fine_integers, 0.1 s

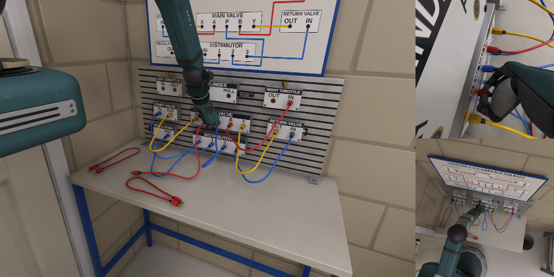R 688 13 169, 52 55 -65, -2 -75 -66, 1, tips 15 35 106, 18 57 110, 6 45 63. Camera -59 -391 466, 81 42 -39, 47 -88 2
68752,1278,16865,-23519,2755,-6489,92,1538,3496,10618,1809,5687,11016,634,4488,6335

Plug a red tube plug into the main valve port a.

69245,1696,17058,-23583,2186,-6468,0,2012,5576,9344,2379,3416,9250,634,4496,6336
